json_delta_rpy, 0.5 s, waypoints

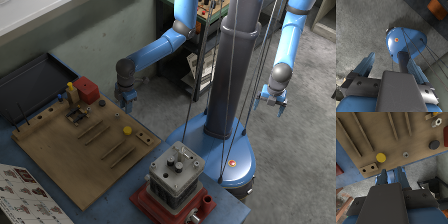R 376 -356 894, 8 -4 -100, -54 -84 -1, 30. L 160 216 892, 0 0 -100, 0 -100 0, 94. Base. Camera 1204 125 2040, -59 -21 -78, -35 94 2

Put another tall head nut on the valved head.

{"right": {"position": {"x": -18.6, "y": -58.6, "z": -54.9}, "rotation": {"roll": -1.1, "pitch": -0.4, "yaw": 7.5}}, "left": {"position": {"x": 0.0, "y": 0.1, "z": 0.0}, "rotation": {"roll": 0.1, "pitch": 0.0, "yaw": 0.0}}, "base": {"forward": -0.1, "left": 0.0, "turn_left": 0.0}}
